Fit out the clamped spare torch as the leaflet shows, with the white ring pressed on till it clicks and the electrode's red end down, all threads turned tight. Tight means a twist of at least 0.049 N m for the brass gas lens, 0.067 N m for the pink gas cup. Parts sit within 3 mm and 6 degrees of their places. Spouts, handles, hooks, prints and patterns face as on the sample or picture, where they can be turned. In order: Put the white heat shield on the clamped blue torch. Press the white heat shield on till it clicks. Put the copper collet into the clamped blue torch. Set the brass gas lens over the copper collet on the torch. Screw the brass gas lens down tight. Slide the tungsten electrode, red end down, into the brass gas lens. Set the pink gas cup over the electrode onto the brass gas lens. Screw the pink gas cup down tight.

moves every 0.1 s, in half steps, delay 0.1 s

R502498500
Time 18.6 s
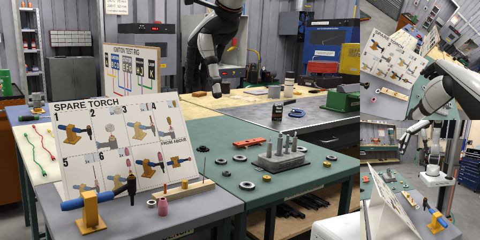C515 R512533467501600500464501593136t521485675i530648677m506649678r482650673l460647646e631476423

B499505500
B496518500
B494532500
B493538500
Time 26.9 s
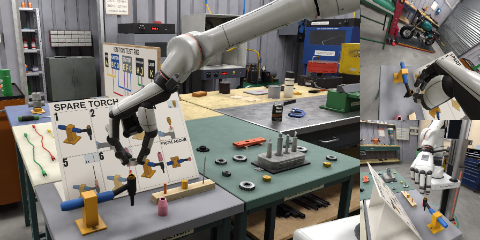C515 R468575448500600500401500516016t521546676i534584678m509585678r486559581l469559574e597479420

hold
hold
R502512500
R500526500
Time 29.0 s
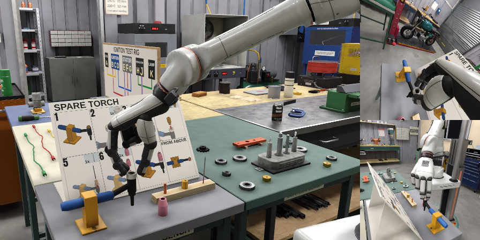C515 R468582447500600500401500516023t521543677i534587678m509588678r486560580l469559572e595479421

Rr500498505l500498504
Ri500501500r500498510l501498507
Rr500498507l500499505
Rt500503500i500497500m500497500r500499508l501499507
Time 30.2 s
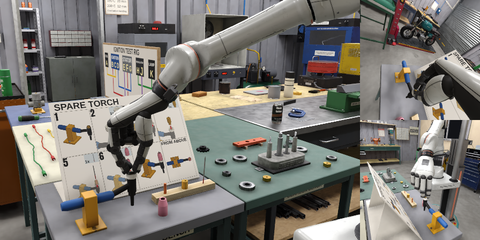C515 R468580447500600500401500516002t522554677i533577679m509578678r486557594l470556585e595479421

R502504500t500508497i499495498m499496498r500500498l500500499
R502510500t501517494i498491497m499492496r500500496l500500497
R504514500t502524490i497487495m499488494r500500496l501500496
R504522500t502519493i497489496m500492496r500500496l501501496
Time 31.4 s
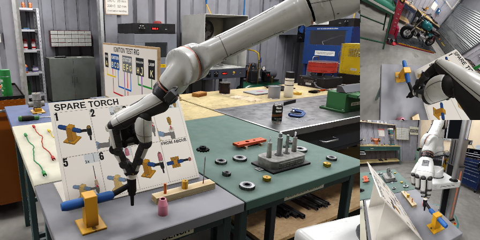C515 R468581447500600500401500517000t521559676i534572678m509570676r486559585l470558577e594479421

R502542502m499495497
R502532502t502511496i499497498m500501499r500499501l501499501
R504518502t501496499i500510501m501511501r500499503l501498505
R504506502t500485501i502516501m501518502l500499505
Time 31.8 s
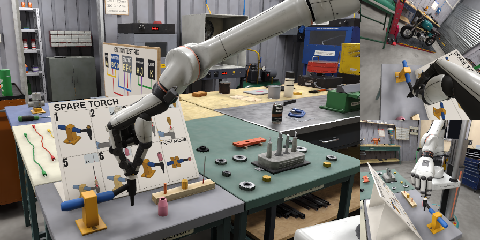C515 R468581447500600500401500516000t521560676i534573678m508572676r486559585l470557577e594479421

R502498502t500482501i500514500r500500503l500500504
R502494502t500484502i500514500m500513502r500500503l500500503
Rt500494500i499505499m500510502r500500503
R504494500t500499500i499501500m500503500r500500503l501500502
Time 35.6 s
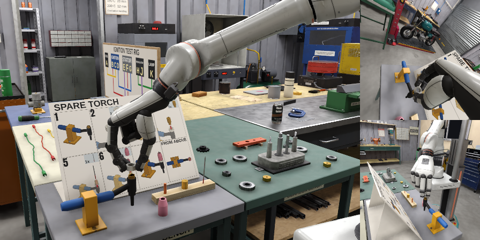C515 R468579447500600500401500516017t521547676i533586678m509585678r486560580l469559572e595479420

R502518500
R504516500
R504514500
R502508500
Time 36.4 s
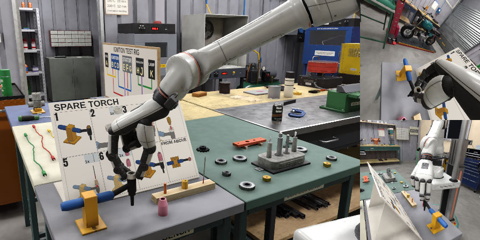C515 R468585447500600500401500516016t522548676i533586678m509585678r486560580l469559572e593480421

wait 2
R502498500t500506498i500497499m500497499
Rt501500500i500500501m500499500
Rt500499500i500501500m500501500
R502496498t500499500i500502500m500502500
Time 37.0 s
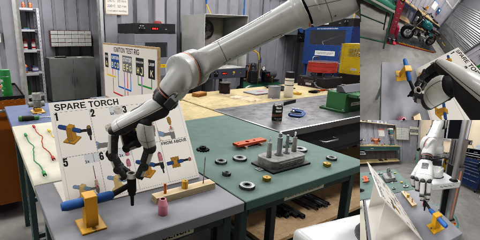C515 R468585447500600500401500516018t522546677i534586679m509585678r486560580l469559572e593480421

R502490498t500498500i500503500m500503500
R502482500i500502500
R500476500
R500476500m500501500r500500504l501498505
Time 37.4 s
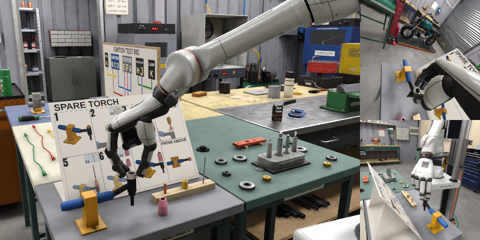C515 R468583447500600500401500516023t522544677i534589678m509588678r486560580l469559572e594479421

Rr500498505l500498504
R502496500r500497510l501497508
Rr500498507
Rr500500505l500500504
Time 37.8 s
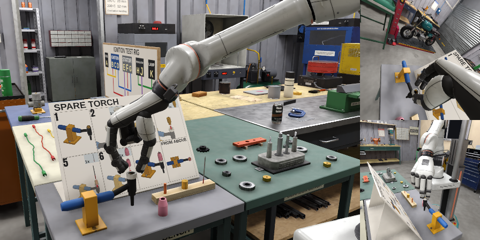C515 R467580447500600500401500516024t522544677i534589678m509589678r486558588l469556579e595479421

Rt500503500i500496500m500497500r500500505l501500504
Rt500505500i500494500m500494500l501500503
Ri500494500
Rt499505500i500494500m500494500
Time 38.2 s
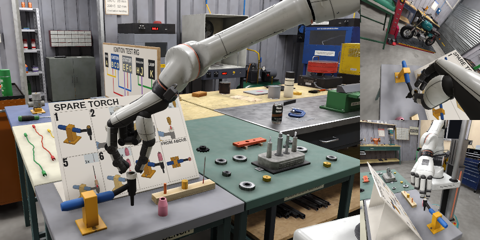C515 R468580447500600500401500516016t522548677i534585678m509585678r486557594l470555584e595479421

Rt499504500i500494500m500494500
Rt500504500i500494500m500494500
Rt500505500i500493500m500494500
Rt500505500m500495500
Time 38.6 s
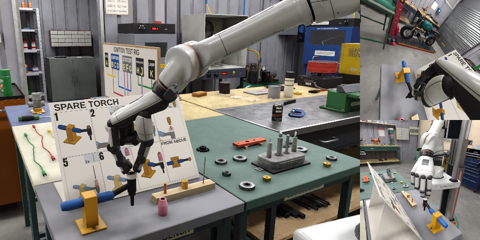C515 R468580447500600500401500516004t521553677i534577679m509578678r486557594l470556584e595479421

Rt500505500i500497499
R502504500t500501500i500498499m500499499
R502510500t501507497i499496498m500496497r500500498l500500499
R502516498t502517493i498491496m500491495r500500496l500500496
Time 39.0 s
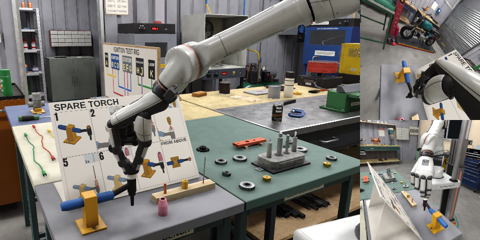C515 R467581447500600500401500516000t521557677i534573678m509573678r486557594l470556584e595479421

R504520498t503528488i496484494m499487494r500500496l501500496
R504526500t504530487m499488494r500500496l501501496
R504534500i495484494r500500496l501501496
R504538500r500500496
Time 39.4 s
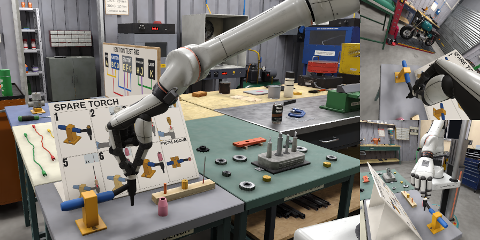C515 R467582447499600500401499516000t521557676i535570678m509569675r486557589l470556580e594479421

R504538500r500501496l500501497
R504540500r500501496l500501497
Rr499501496l500501497
Rr499501496l500501497
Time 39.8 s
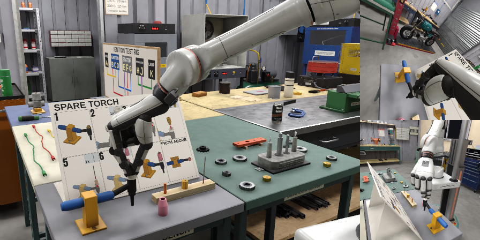C515 R467582447499600500401499516000t521557676i534570678m510568675r486558584l470558575e594479421

hold
R504538500t504530488i495487494m498491496r500501498l500501499
R504528500t503520492i497495497m499498498r500500502l501500502
R506516500t502501498i499507499m500511501r500499506l501498507
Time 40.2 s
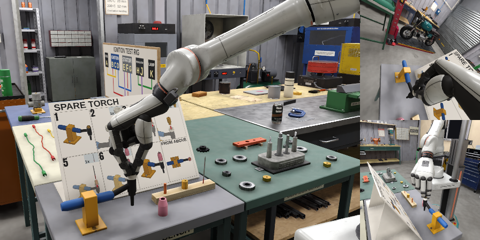C515 R467582447499600500401499516000t520557676i534570678m509568675r486559580l469559573e594479421

R506506502t501487501i500511500m500514502r500498512l501498506
R504498502t501484502i500512500m500516503l501498508
R504494502t501482502i500517501m500516504r500500506l500499506
R504494500t500492501i500511501m500514503l500499504
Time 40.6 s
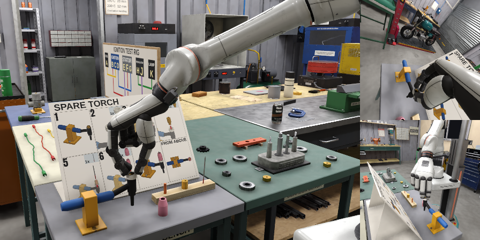C515 R468582447500600500401500516016t521546677i534583677m509582676r486557592l470556582e594479421

Rt500499500i500504501r500500501
Rt500502500i500499500m500501500
R502500500m500497500
R502502500
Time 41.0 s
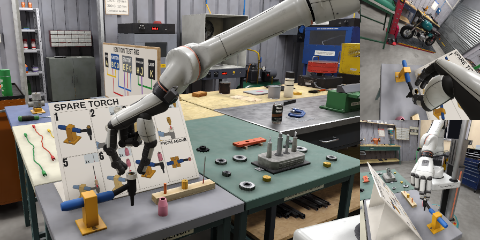C515 R468581447500600500401500516028t521542677i534590678m509592678r486557594l470555584e595479421

R502506500t500501500
R502508500
R502512500
R502512500
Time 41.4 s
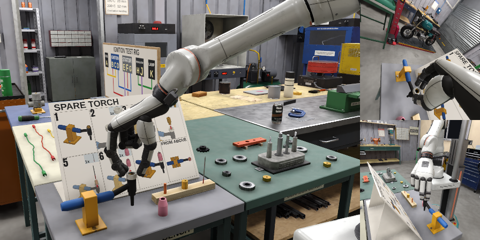C515 R468583447500600500401500516025t521543677i534590678m509590678r486557594l470555584e594479421

R502506500
hold
hold
Rt500505500i500496500m500494499
hold
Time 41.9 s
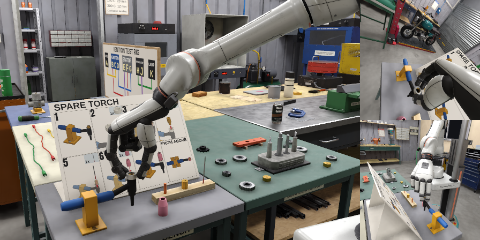C515 R468585447500600500401500516025t521543677i534590678m509590678r486557594l470555584e594480421

Rt500505500i500495500m500495500
Rt500500499i500495500m500501500
Rt500503499i500499500m500499499r500500499
Ri500501499r500501498l501500498
Rr500501497
Rl500501498
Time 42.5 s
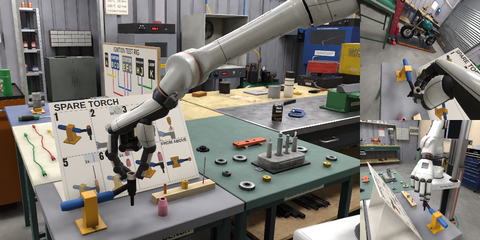C515 R468585447500600500401500516019t521546677i534586678m509586678r486557593l470555584e594480421

hold
R502496500
R502494500
R502492500
hold
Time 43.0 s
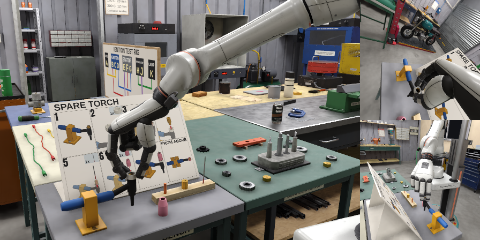C515 R468584447500600500401500516019t521546677i534587678m509587678r486558591l469556582e594480421

hold
hold
R502496498500502500500t500502499r500500499
R502494498t500501500m500499500
R502490500t500499500i500501500m500501500r500500501
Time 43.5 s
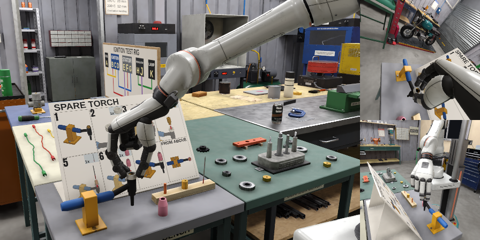C515 R468584447500600500401500517019t521546677i534587678m509587678r486558591l469556582e594479421

R502484500500496502500t500498500i500502500m500501500r500500501
R502478500500488500500t500497500i500503500m500503500
R502474500500484500500t500494500i500506500m500506500r500500501l500500501
R502476500500482500500r500500502l500499502
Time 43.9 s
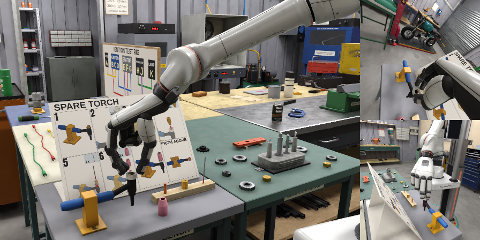C515 R468581447500600500401500513023t521544677i534589678m509588678r486558591l469556582e595479421

R502482500500482500500
R502490500500488500500
Rl501500501
Rr500499501
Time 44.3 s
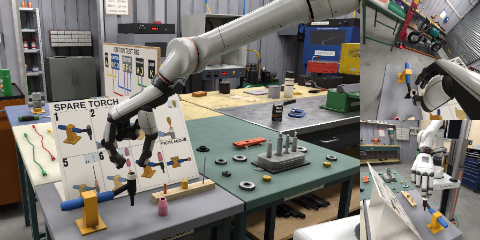C515 R468577447500600501400500501033t521539677i534594678m509593678r486558593l469555584e595479422

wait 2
Rt500494501i499508502m500495497
Rt500478503i496526504m498478480
Rt500461502i494537503m499468452
Rt501457498i491538498m501477439
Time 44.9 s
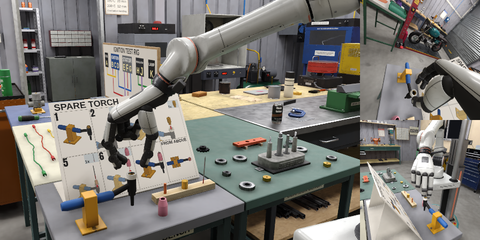C515 R468577447500600500400500501042t521531678i533605680m508584671r486557594l470555585e595479422

Rt501467495i492528494m502492458
Ri494515495m501499482
Rm500500493
Rm500501494
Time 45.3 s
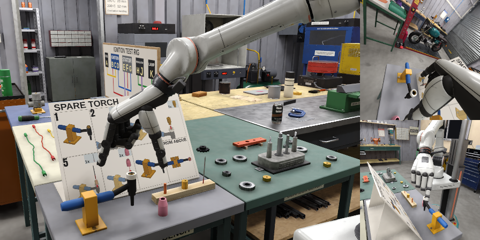C515 R468577447500600500400500501094t522486676i523643678m509561611r486557594l470555585e595479422

hold
hold
hold
R508502505t500508502i500499500
R513506509t500514501i500494500
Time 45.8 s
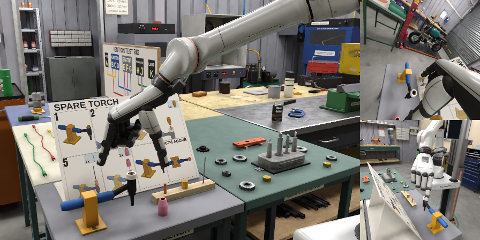C515 R468577447500600500400500501097t522484675i522643678m509562605r486557594l470555585e595479422

R521510516t500516501i500491500
R524514522t500512500i500492499
R528518526500498500500t499512500i499491499
R532520529t499513500i499489500
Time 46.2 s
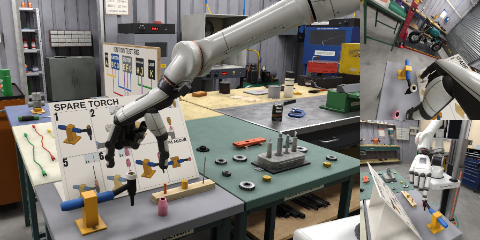C515 R471579450500600500400500501074t522501677i522633678m509562605r486557594l470555585e596479422

R532522531t500512500i500488500
R534522531t500511500i500488500
R534522529t500510500i500489500
R532520529t500510500i500488500
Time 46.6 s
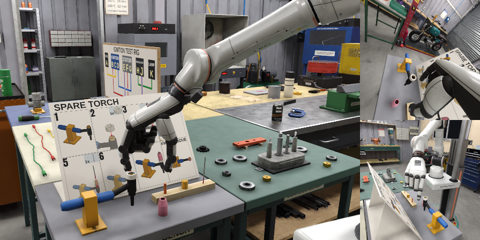C515 R478585457499600500400499500052t521516677i521618678m509562605r486557594l470555585e598479423

R532520529500498498500t500509500i500488500
R532522529t500509500i500488500
R530520526t500509500i500487500
R526516522t500510500i500487500
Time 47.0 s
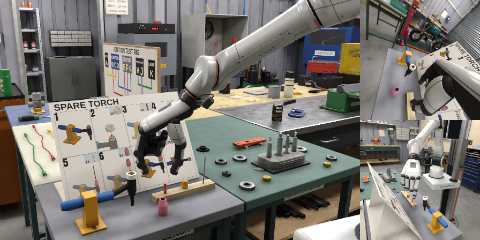C515 R485589463500600500400500499033t521528677i521603678m509561605r486557594l470555585e599478425

R519510516t500510500i500492500
R513508511t500511500i500494500
R508504505t500500499i500496499m500500499r500500499l500500499
Rt500499499i500495499m500500498r500501498l500500498
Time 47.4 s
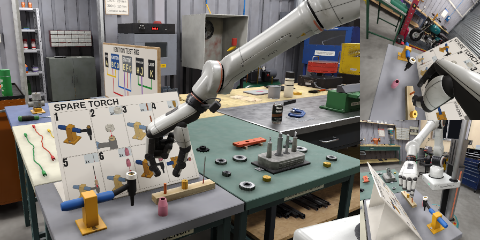C515 R489592467500600500400500499014t521541677i522591678m509561605r486557594l470555585e600478426

Rt500503500i500499500m500500501r499500500l501500500
Rt500502500i500499500m500501500r499500500l501500500
Rm500501499r500500499l500500499
R502500500t500501500i499500500m500500501r500500501l500500501
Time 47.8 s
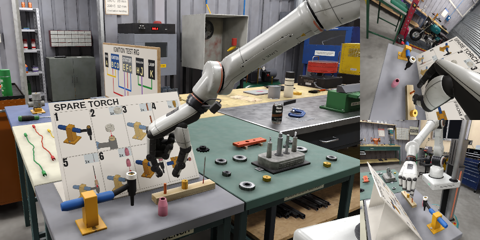C515 R489593467500600500400500499011t521543676i522588678m509561605r486557593l470555584e600478426

R498510498i500499500m500500501r500501500l500500501
R494524498m500500499r500500499l501500499
R496532498m500500497r500500498
R500530500m500500501r500500501l500500501
